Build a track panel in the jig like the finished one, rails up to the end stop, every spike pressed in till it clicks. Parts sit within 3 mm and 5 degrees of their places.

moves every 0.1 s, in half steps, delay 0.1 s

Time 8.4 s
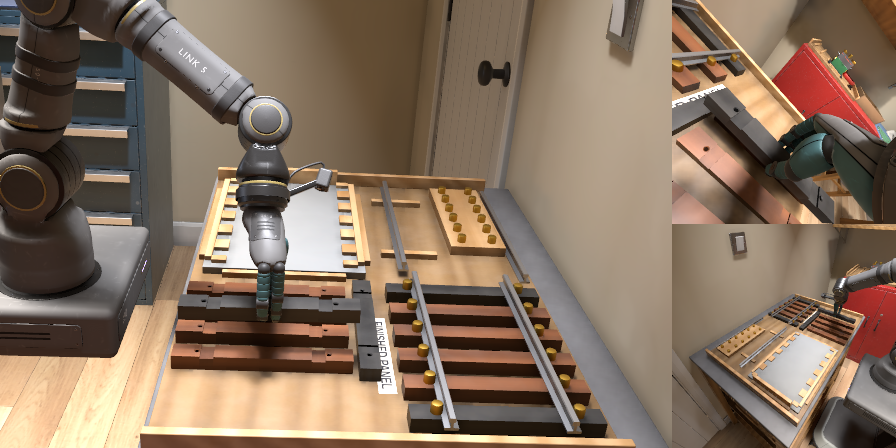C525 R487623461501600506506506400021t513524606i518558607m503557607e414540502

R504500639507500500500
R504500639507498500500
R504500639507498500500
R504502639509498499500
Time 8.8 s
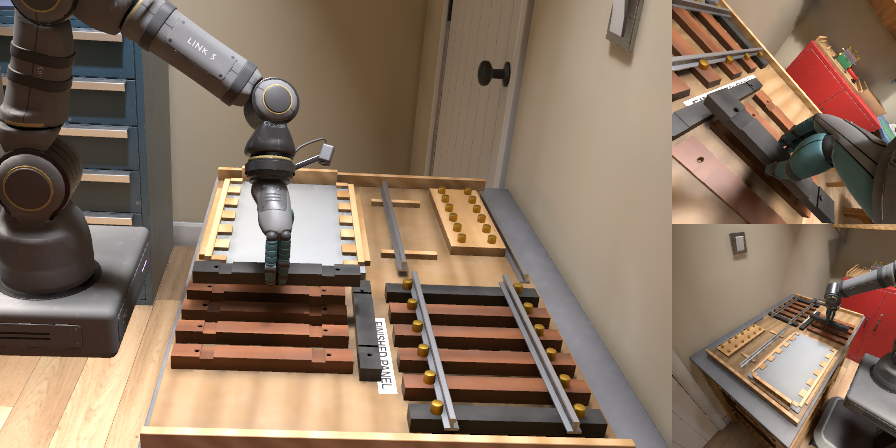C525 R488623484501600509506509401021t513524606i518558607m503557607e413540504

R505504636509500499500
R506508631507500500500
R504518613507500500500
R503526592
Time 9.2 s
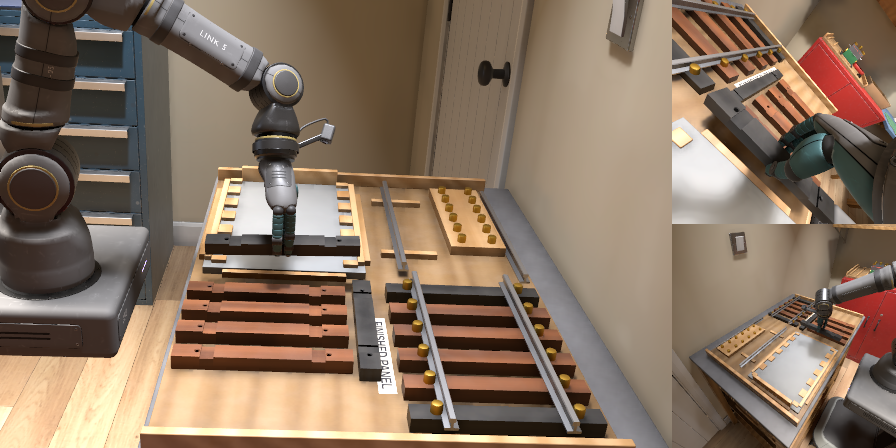C525 R489625508502599513506513401021t513524606i518558607m503557607e416541508

R502532560
R501530532
R500520512
hold
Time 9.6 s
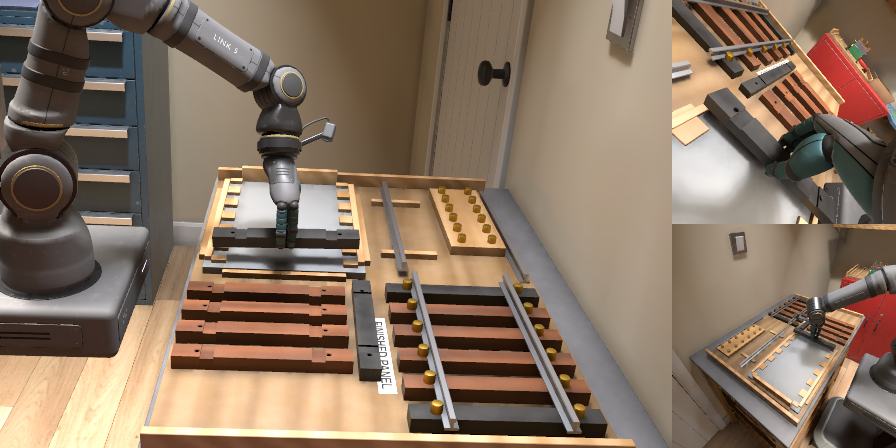C525 R489629516502599514506514401021t513524606i518558607m503557607e419542510

hold
hold
hold
R502500499
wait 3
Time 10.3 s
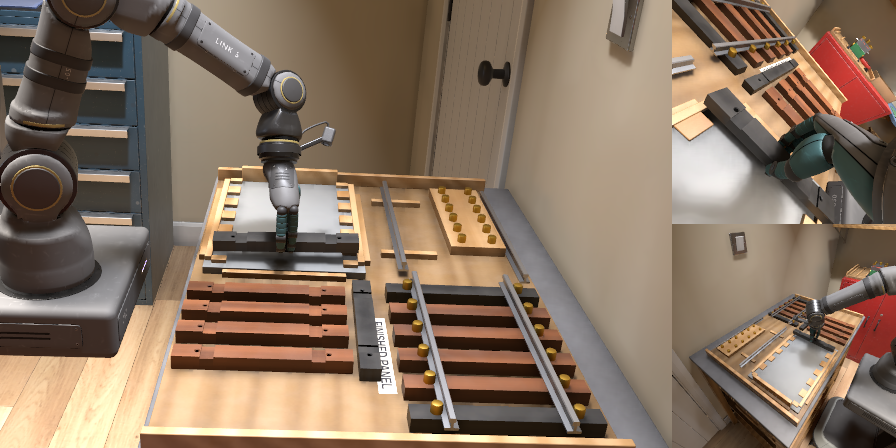C525 R489630516502599515507515401021t513524606i518558607m503557607e420542510

R501504502503500501500
R502510503506500501500
R502512503
R501512502
R499510498
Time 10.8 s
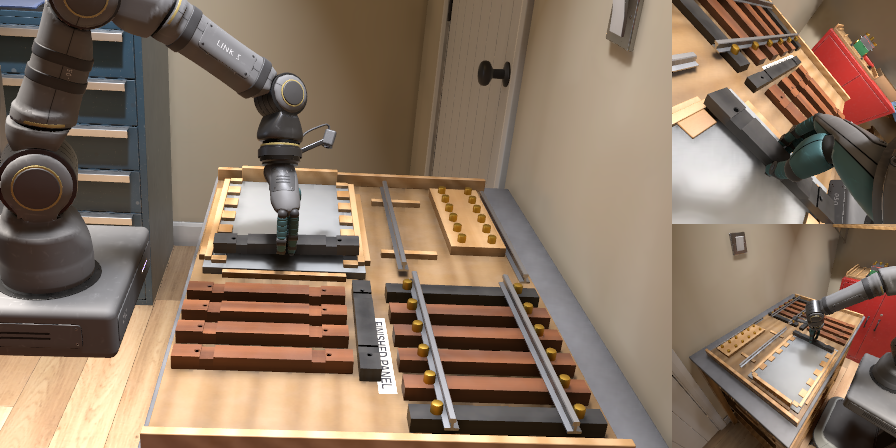C525 R489632517501599517507517402021t513524606i518558607m503557607e421542510

R496506498
R496504498
R497502499501500502500
R499504498500500504500
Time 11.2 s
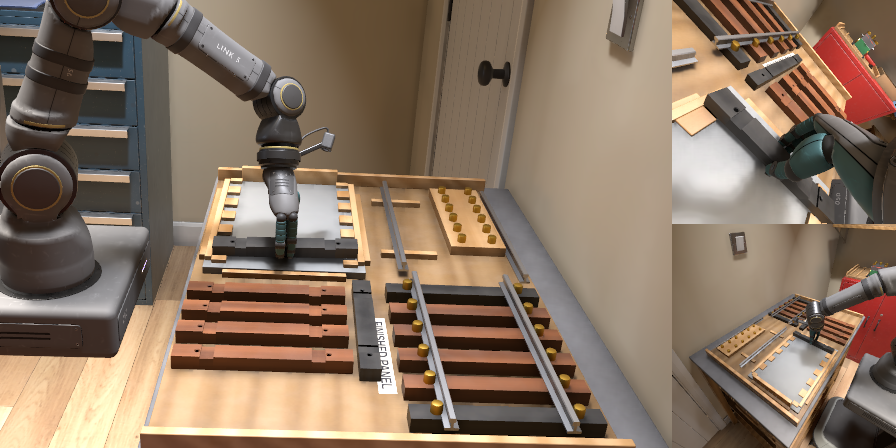C525 R489633517501599517507517402021t513524606i518558607m503557607e421542510

R501504497
R501504494
R501502494498500501500
R501502497491500501500
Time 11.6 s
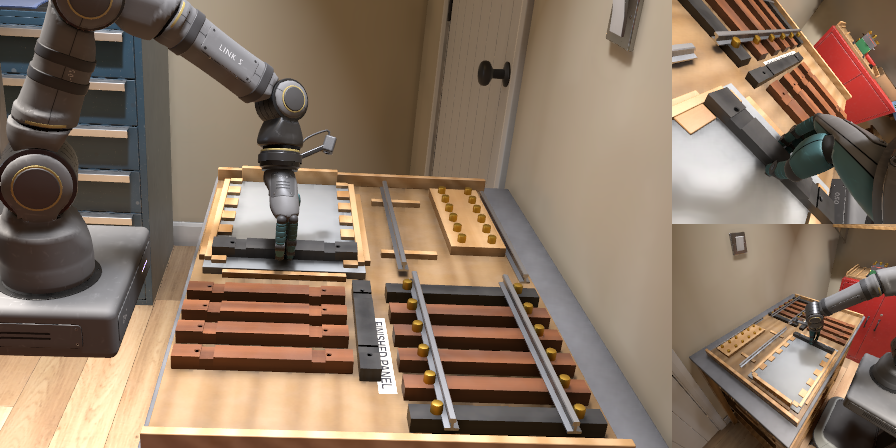C525 R489633516499599517506517402021t513524606i518558607m503557607e422543510

R501504502481500500500
R500508504474500500500
R501510506471500499500
hold
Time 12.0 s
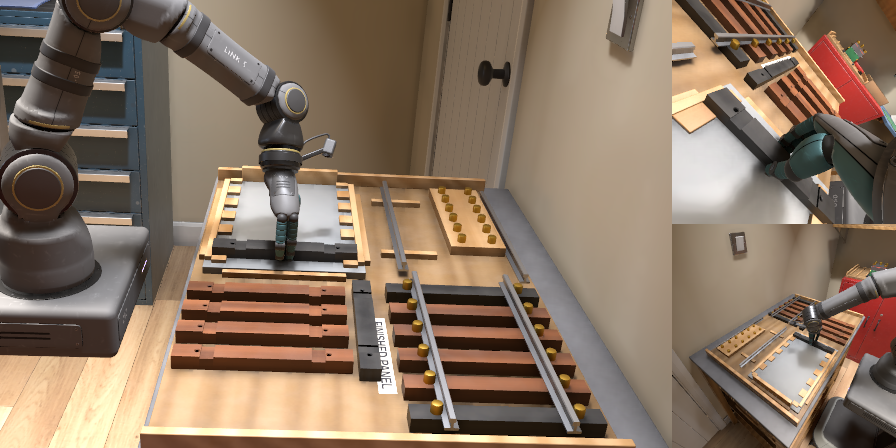C525 R489635517499600505506505400021t513524606i518557607m503557607e425544512

R501504502
hold
hold
R500502500500500500500
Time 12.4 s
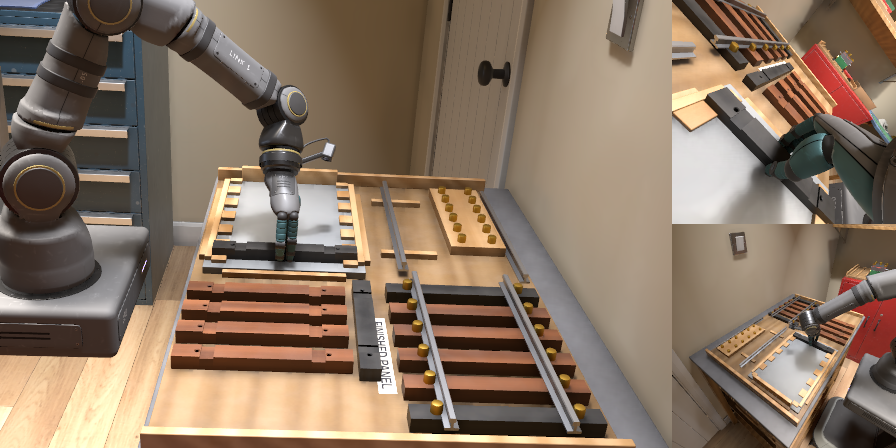C525 R489635517500600500506500400021t513523606i518557607m503557607e426545514

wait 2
R502502499500500500500t499504499i500494499m500495499
Rt500501500i500498500m500498500
Rt500499500i500501500m500501500
Ri500502500m500502500
Rt500499500i500502500m500503500
Rt500498500i500503500m500503500
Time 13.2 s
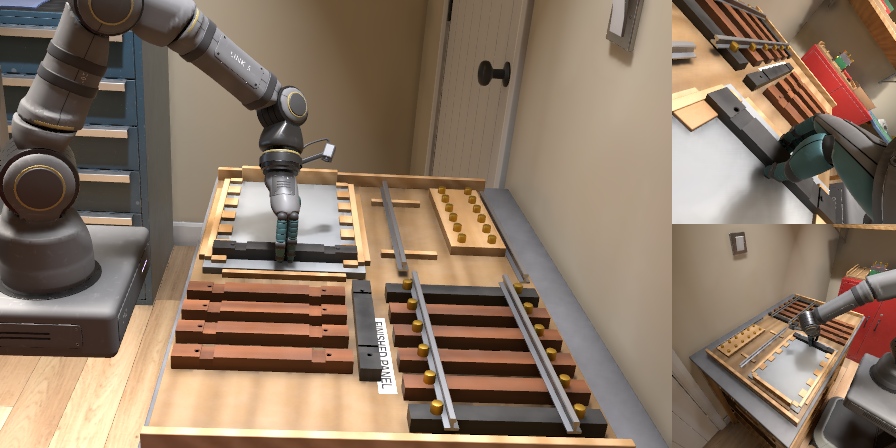C525 R489635517500600500506500400025t513521606i518560607m503559608e426545514

Rt500494499i500504499m500504499
Rt500493498i500505498m500506498
Rt500496498i500502498m500504498
Rt500499499i499500499m501500499
Rt500501500i499498500m501497500
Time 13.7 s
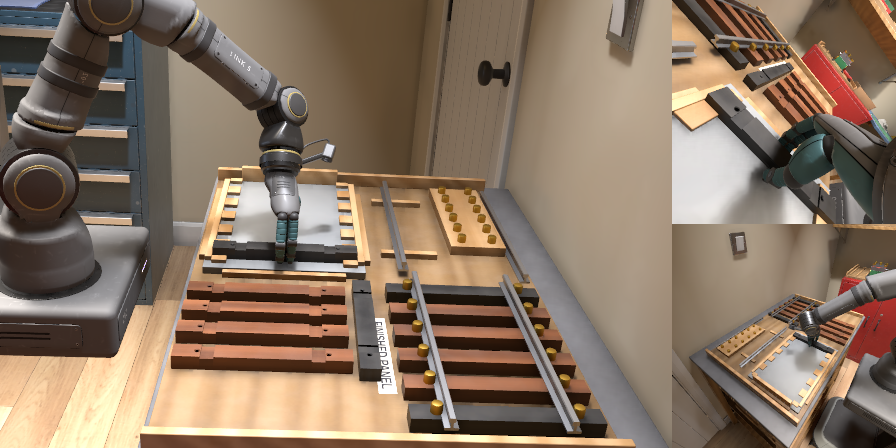C525 R489635517500600500506500400035t513516605i518563605m503564606e426545514

R500488500m500497500
R500470500t500501500i500499500
R499444491
R500422477
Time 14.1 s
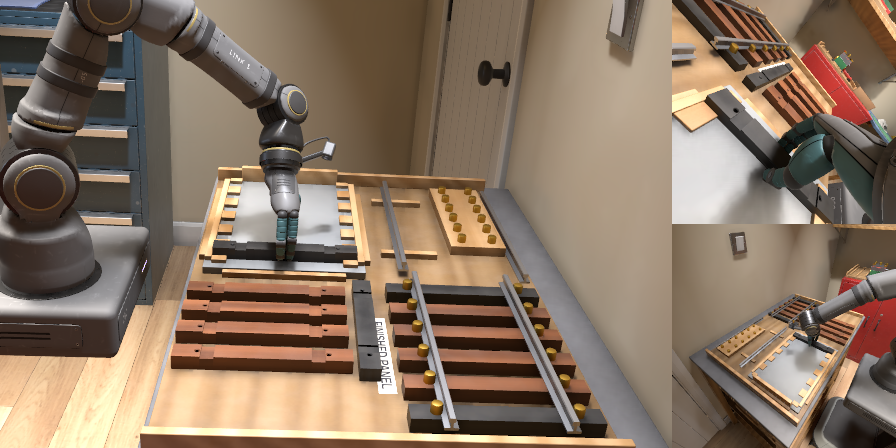C525 R489633517500600500506500400032t513517605i517561605m503562606e424544513

R499422449
R498442414
R496470384
R494490367
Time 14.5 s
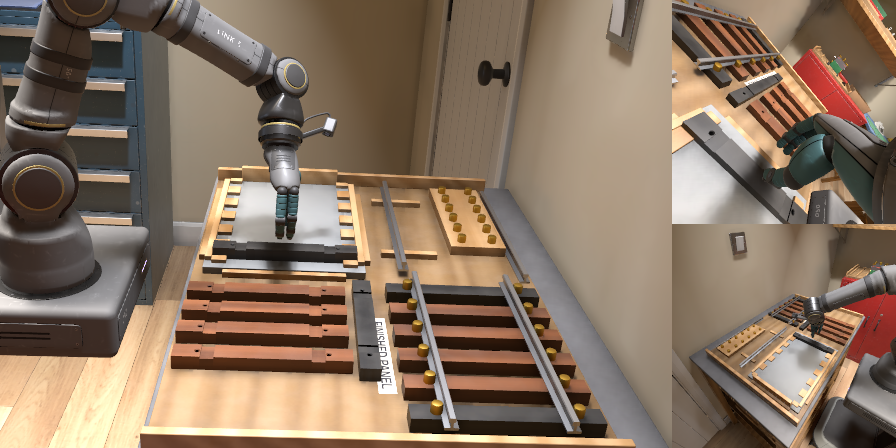C525 R489622508500600500506500400032t513517605i518561605m503562606e417541509

R495504359
R495512359
R495518359
R493524361
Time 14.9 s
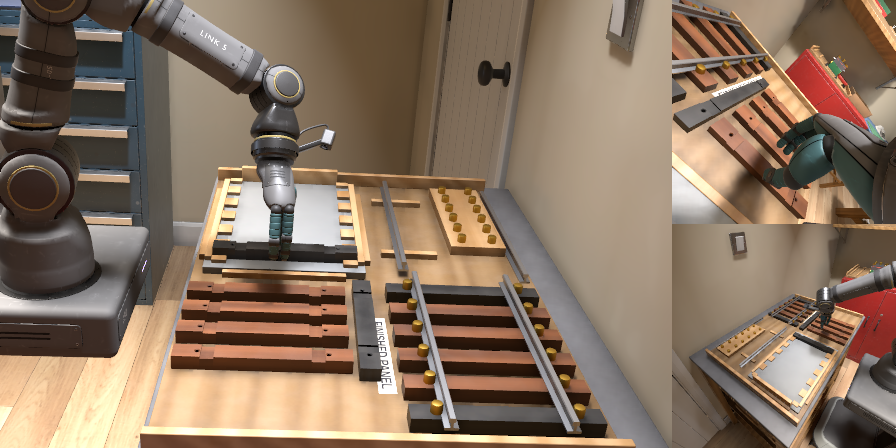C525 R488622486500600501506501400032t513517605i518561605m503562606e413540505

R494528362
R494532367
R495532376
R496528392
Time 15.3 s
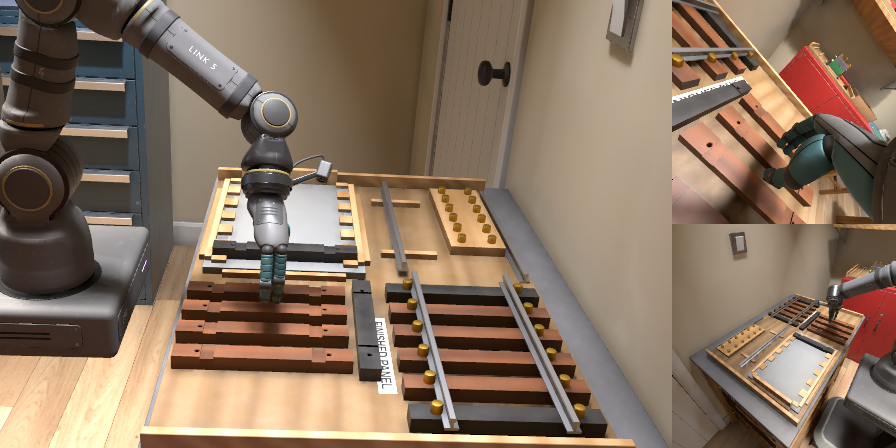C525 R487627464500600501506501400032t513517605i518561605m503562606e416541502

R495524413
R497518438
R499510461
hold
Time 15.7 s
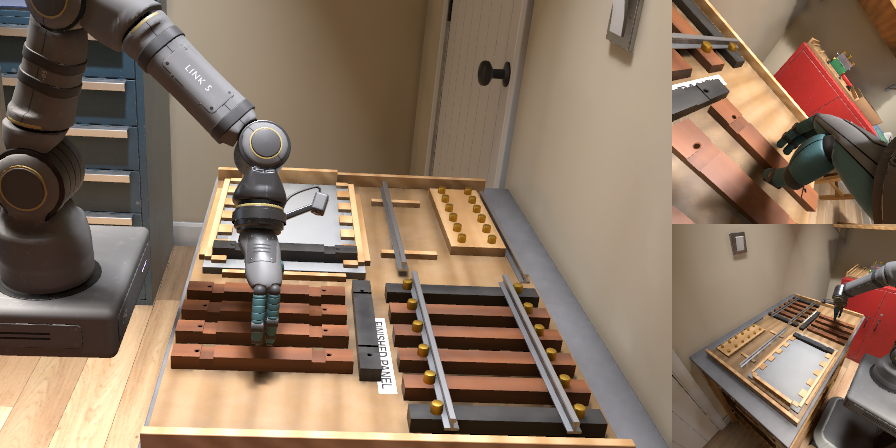C525 R486631450500600501506501400032t513517605i518561605m503562606e420542500

R501500490
hold
hold
R500500500
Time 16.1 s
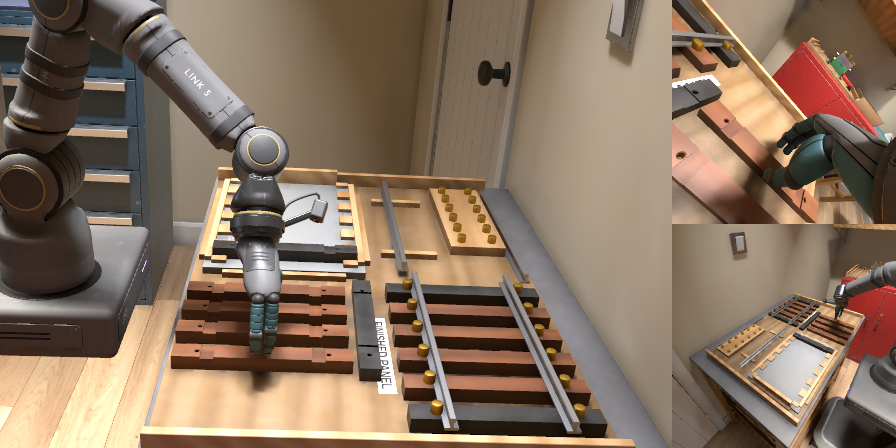C525 R486631449500600500506500400032t513517605i518561605m503562606e420542500

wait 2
R500514500
R500530500
R500538500
R500536500
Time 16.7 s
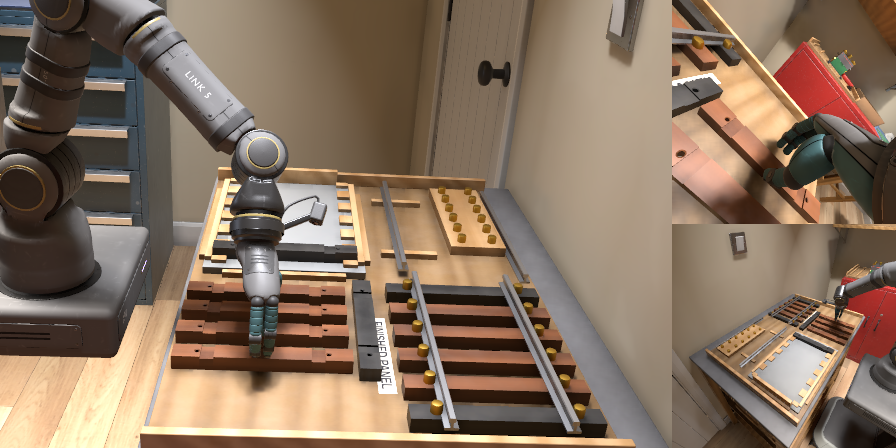C525 R486633449500600500506500400032t513517605i518561605m503562606e422543500

R500524500
hold
hold
hold
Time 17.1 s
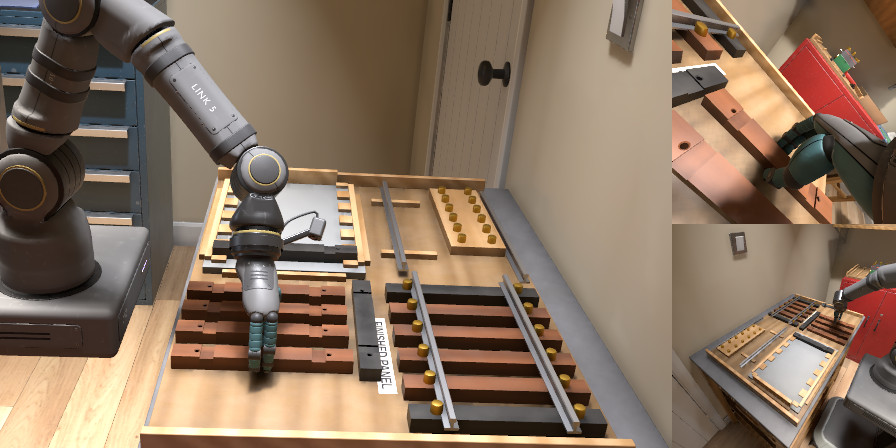C525 R486637449500600500506500400032t513517605i518561605m503562606e424543500

hold
Rt501511500i501495501m500494501
hold
Rm500494500
Rt501510499i500494500m500492499
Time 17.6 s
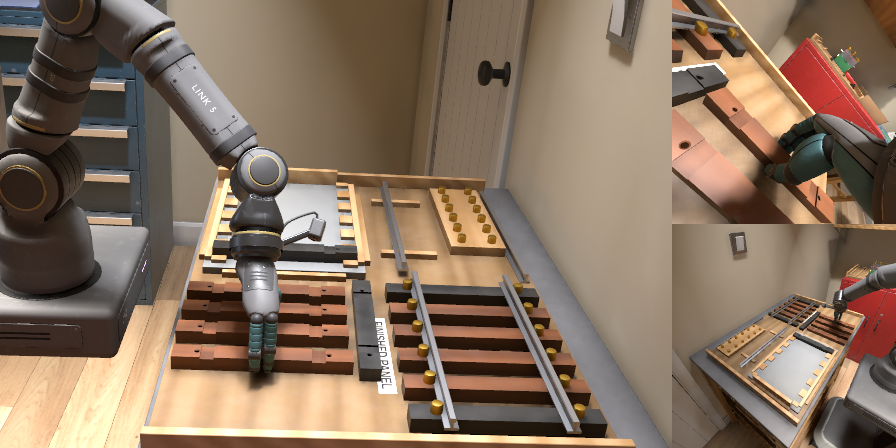C525 R486637449500600500506500400022t513523605i519559607m503558607e424543500

Rt501515497i499493499
Rt501516496i499493499
Rm501493498
Rt500517496
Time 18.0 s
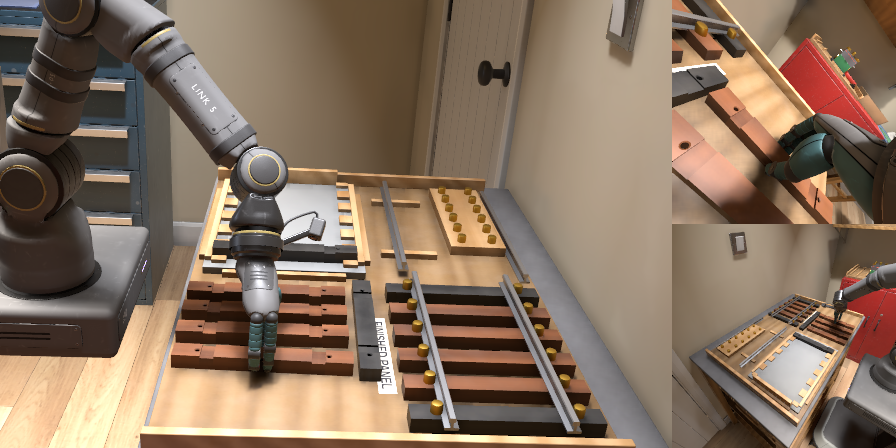C525 R486637449500600500506500400021t514524606i518558607m503557608e424543500

hold
hold
R501482502
R503460508
R503436531502500499500
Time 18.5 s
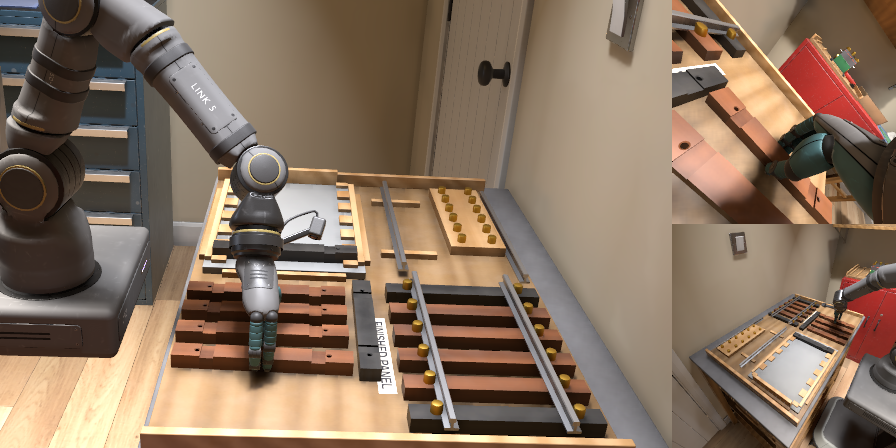C525 R486635449500600500506500400021t514525606i518559607m503558608e422543500

R502426560
R503436592504500500500
R504452616507500500500
R503474630507500500500
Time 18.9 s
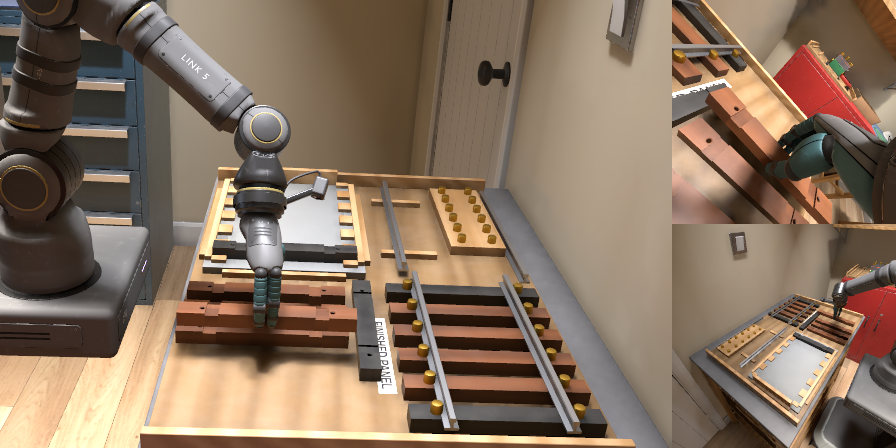C525 R486625462501600502506502400021t513525606i518559607m503558608e414540502

R505488636509500499500
R504496639507500500500
R504498639509500499500
R504498639510500501500
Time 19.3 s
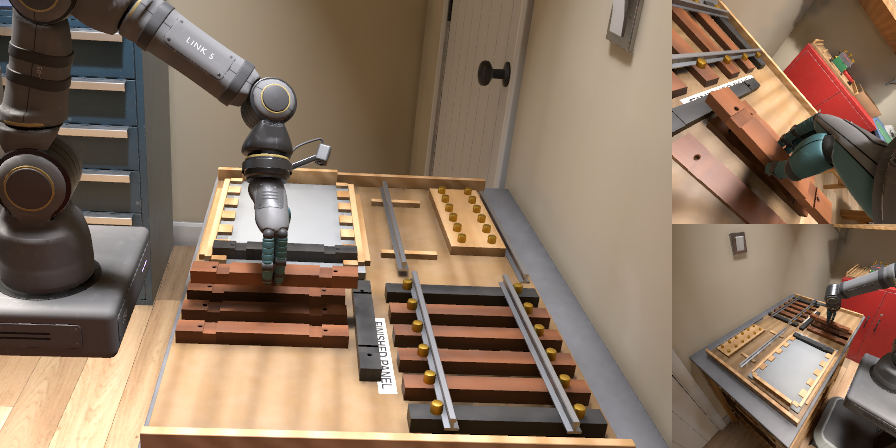C525 R487623484501600506506506400021t514525606i518559607m503558608e412540504

R504500639
R504500639509500499500
R504502639509500499500
R505504636509500499500
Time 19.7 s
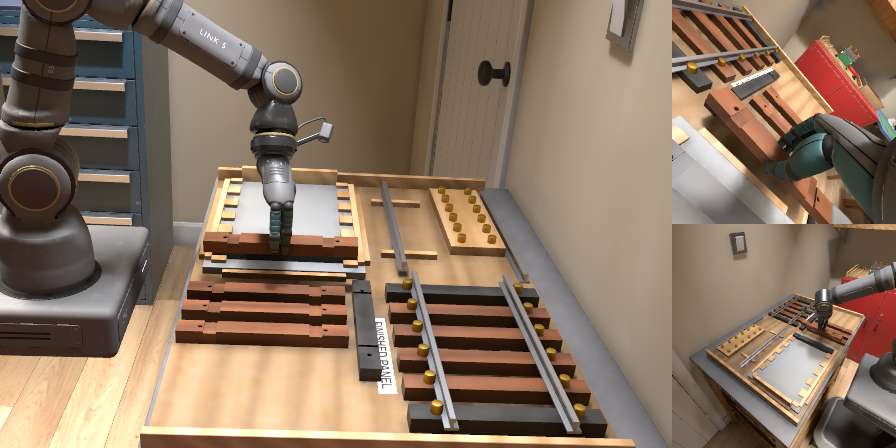C525 R488623507502599510506510401021t513525606i518559607m503558608e415541507

R505508629507500500500
R504516613507500500500
R503524592
R502528560504500500500
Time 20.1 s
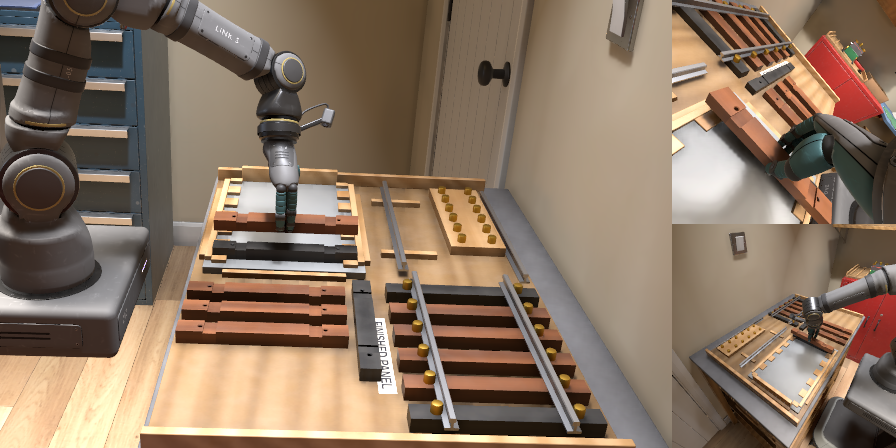C525 R488626528502599514506514401021t514525606i518559607m503558608e420542512

R501528532
R500522512
hold
R500504500
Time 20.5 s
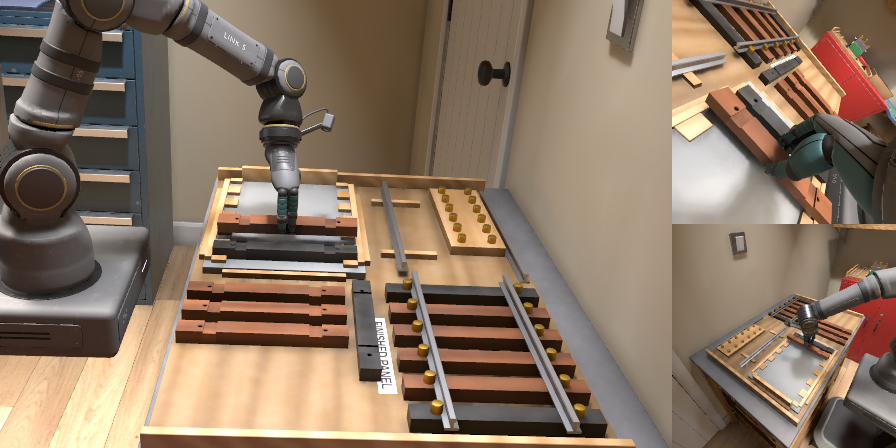C525 R488629530502599515506515401021t514525606i518559607m503558608e423544514

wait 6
R501498497
hold
hold
R502504499503496501500
R502508499504492500500
R502512499504492500500
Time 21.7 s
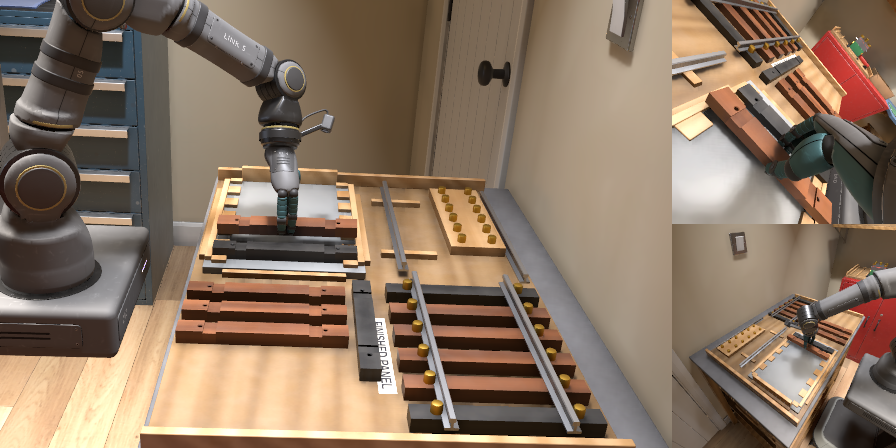C525 R488630530501599515507515401021t514525606i518559607m503558608e423543513

R502510499
R499508498
R497506499
R496504498501500502500
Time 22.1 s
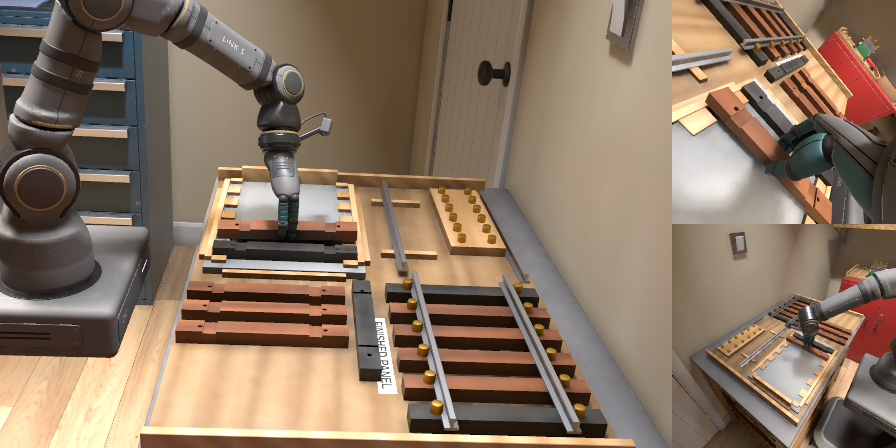C525 R488631530501599517510517402021t514525606i518559607m503558608e423543513

R497504499
R499504498500500504500
R501504497
R502502496
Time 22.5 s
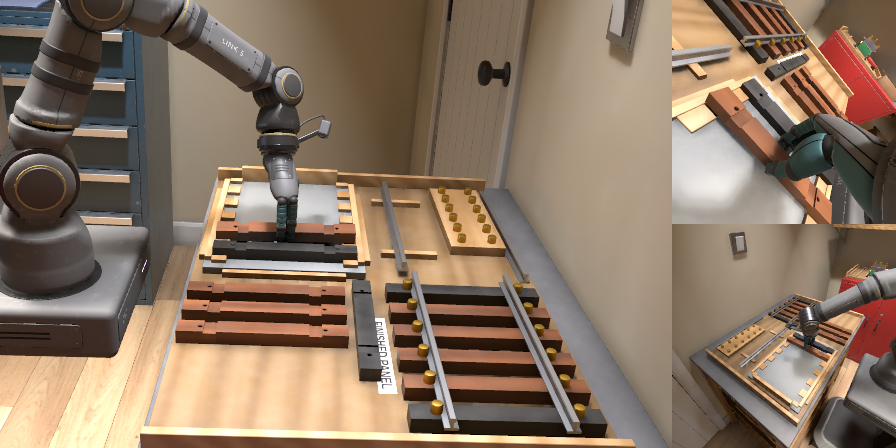C525 R488632530500599517509517402021t514525606i518559607m503558608e423544513

R503502493498500501500
R502502496490500499500
R500506500481500500500
R500508504474500500500
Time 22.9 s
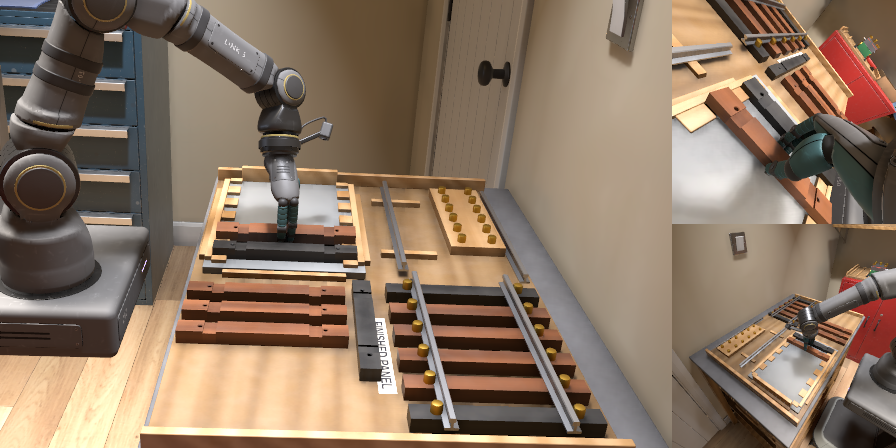C525 R488633530499599515509515402021t513524606i518558607m503557608e424544514

R501510506471500499500
R502508503478500499500
hold
hold
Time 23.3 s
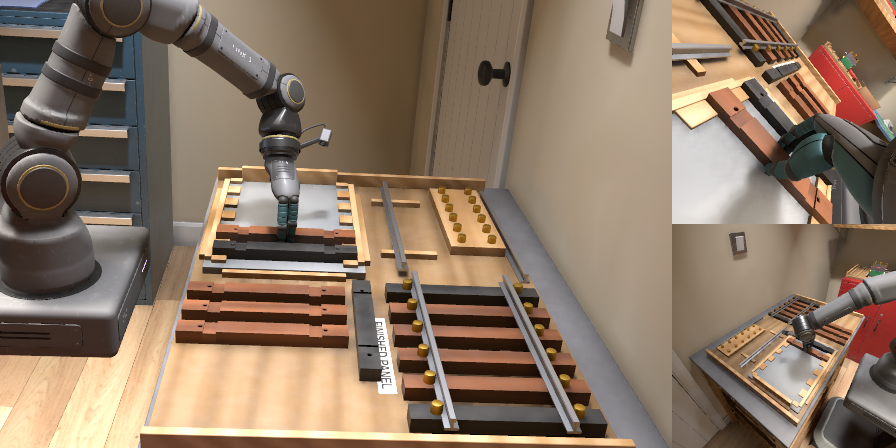C525 R488634531500600501509501400021t514524606i518558607m503557608e428546518

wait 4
Rt499503499i500497499m500496499
Rt500501500i500499500m500499500
Rt500499500i500501500m500501500
Rt500499500i500502500m500502500
Rt500499500i500503500m500503500
Rt500498500i500503500m500503500
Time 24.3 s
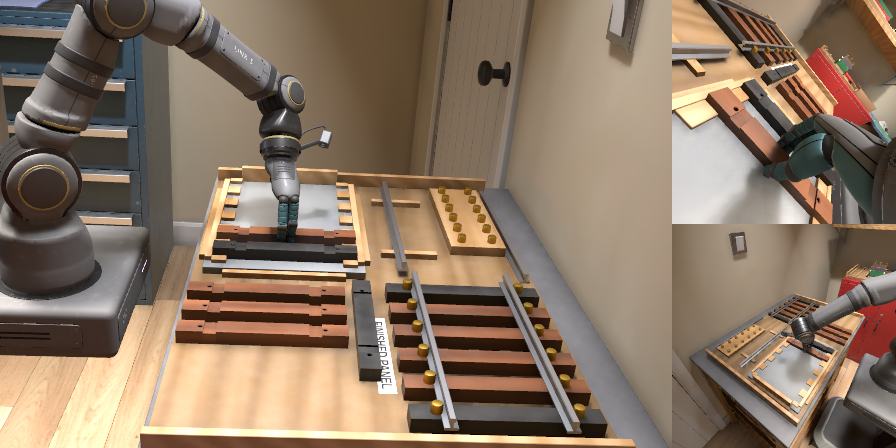C525 R488634531500600500509500400026t513521606i518560607m503560608e428546518

Rt500493499i500505499m500506499
Rt500494498i500503499m500504498
R500498500t499497498i500500499m500501498
hold
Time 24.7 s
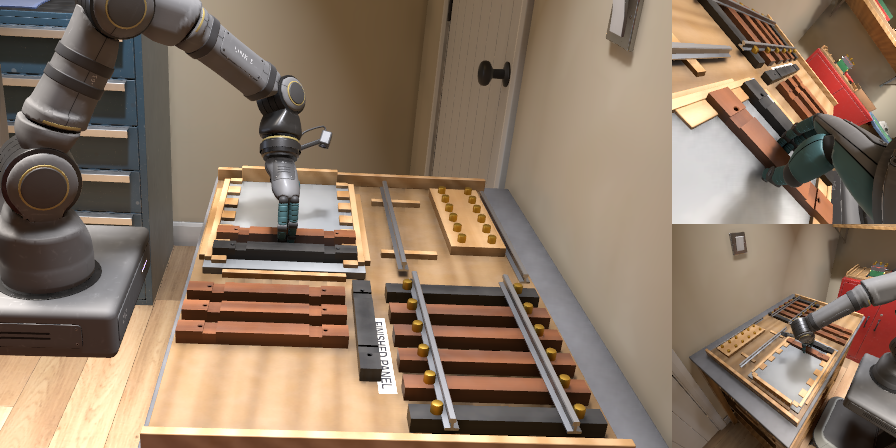C525 R488634531500600500509500400034t513516605i518563606m503563606e428546518

Rm500498499
R502488499t500501500i500499499
R501470497
R500448488
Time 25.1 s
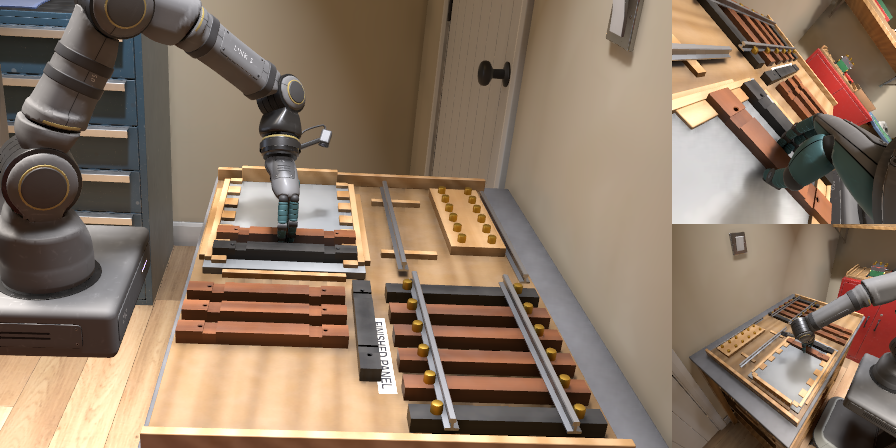C525 R488632531500600500509500400032t513517604i518562605m503562605e428546518

R499426472
R498426444
R496444411500502500500
R495472383
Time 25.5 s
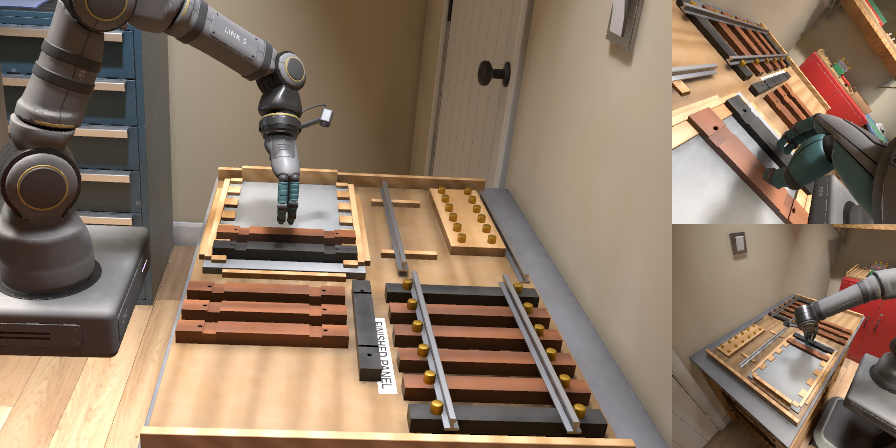C525 R488622524500600500509500400032t513517605i518562605m503562605e421543513

R494492367
R493504361500502500500
R493512361
R493520361500502500500
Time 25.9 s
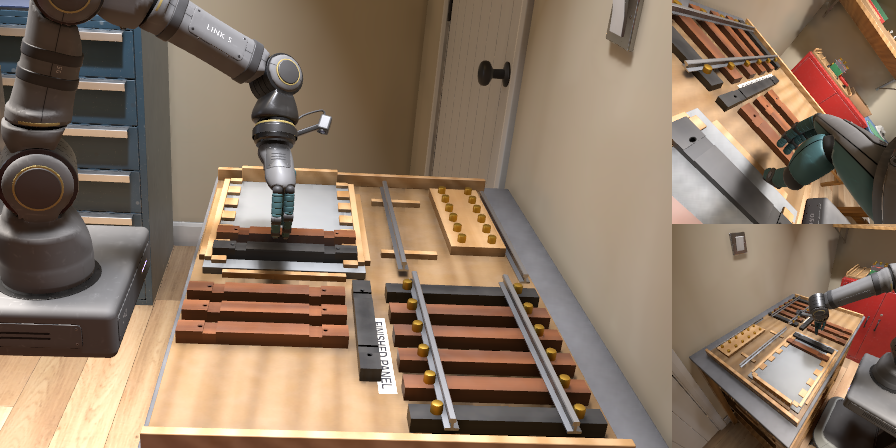C525 R487622500500600501508501400032t513517605i518562605m503562605e414541507

R492526363
R493528365498502501500
R493530368
R494530377499502498500
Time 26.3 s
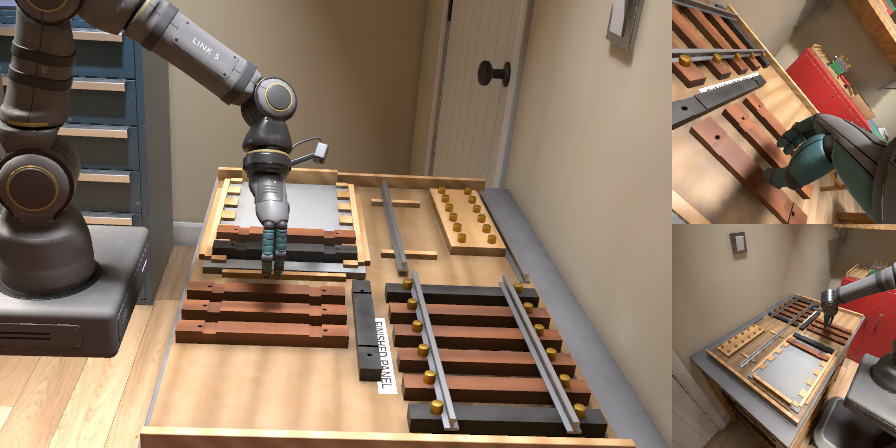C525 R486626480499600501507501400032t513517605i518562605m503562605e413540504

R494528393499502498500
R495524416
R498518440
R499510461
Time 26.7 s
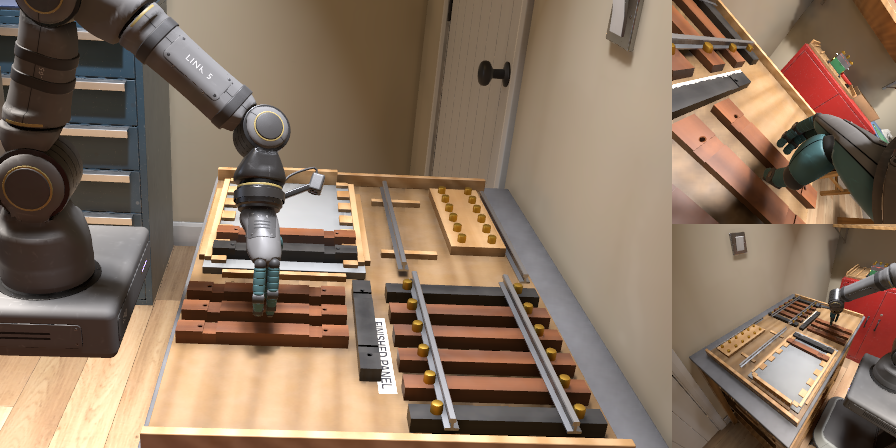C525 R485630465500600500506500400032t513517605i518562605m503562605e415541503

hold
hold
hold
hold
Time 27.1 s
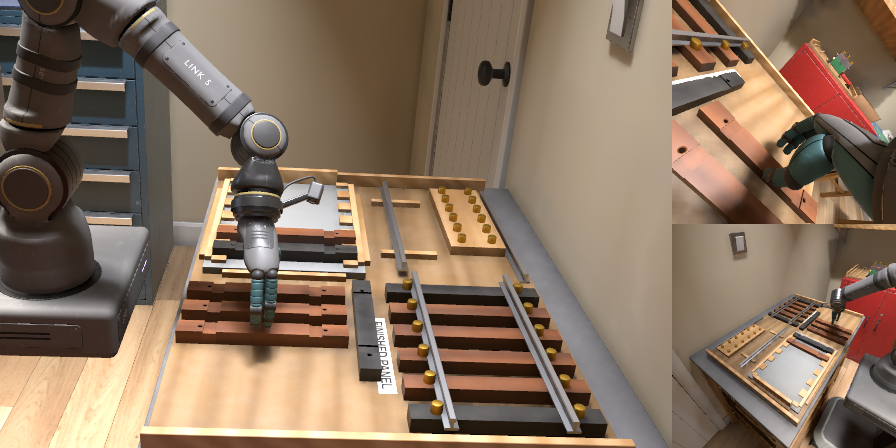C525 R485631463500600500506500400032t513517605i518562605m503562605e416541502

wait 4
R500516500500502500500
R501530502
R501538502
R502536499
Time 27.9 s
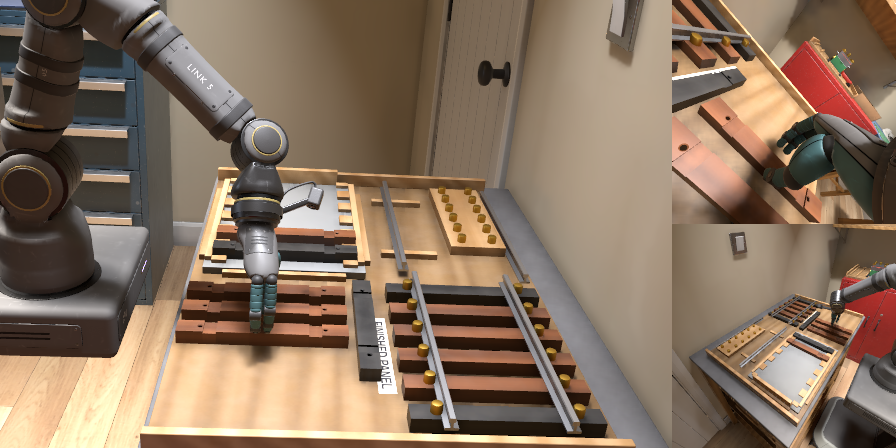C525 R485634463500600500505500400032t513517605i518562605m503562605e418541502

R502524499
hold
hold
hold
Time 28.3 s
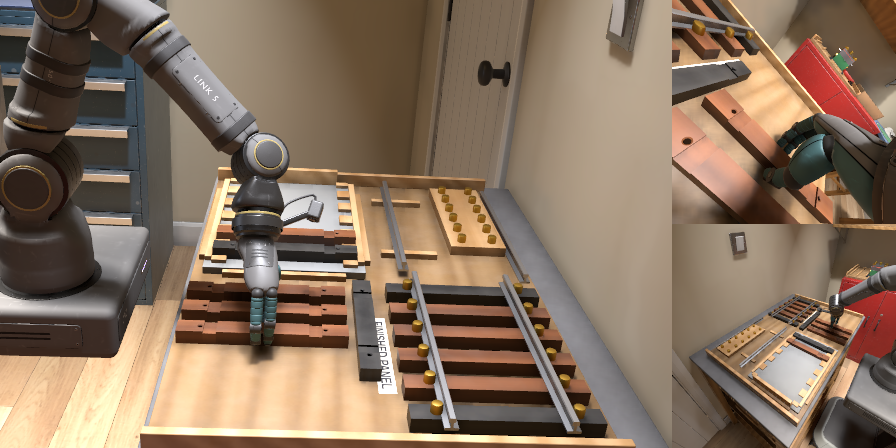C525 R485637463500600500505500400032t513517605i518562605m503562605e420542502

hold
Rt501510500i500495501m500495501
hold
Rt501510500m500495501
Rt501511499i500495500m500494500
Rt501514498m500494500
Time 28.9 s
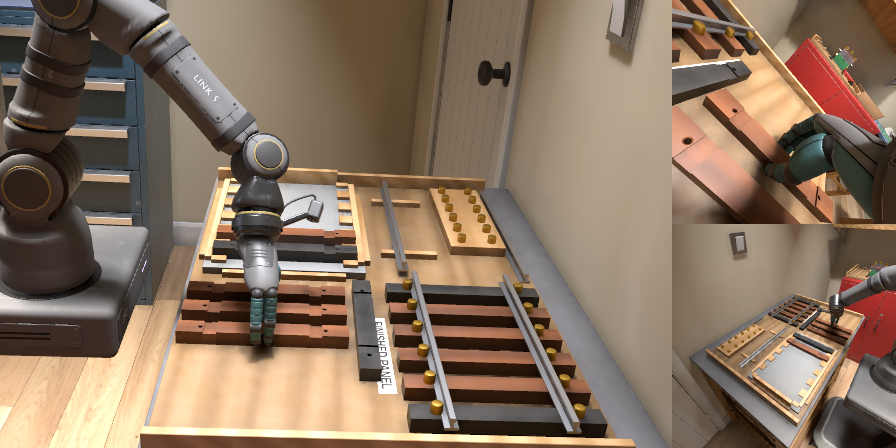C525 R485637463500600500505500400023t514523605i518559606m503558607e420542502

Rt501516496i500495500m500493499
Rt500516496
Ri500494500
Rt499515496
